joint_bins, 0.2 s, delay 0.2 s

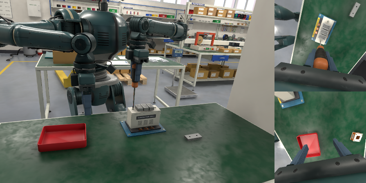R joints 88 66 -90 111 -92 88 -25, 423 -305 189, 2 1 -100, 94 -35 1, 80. L joints 96 4 -87 90 -84 94 164, 396 -67 253, 0 0 -100, 98 -22 0, 29. Torso joints 455. Base. Camera 960 -567 470, -69 63 -35, 65 75 8

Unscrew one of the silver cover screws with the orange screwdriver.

128 128 128 128 128 128 128 186 127 128 130 129 126 130 39 2 128 128 128 128
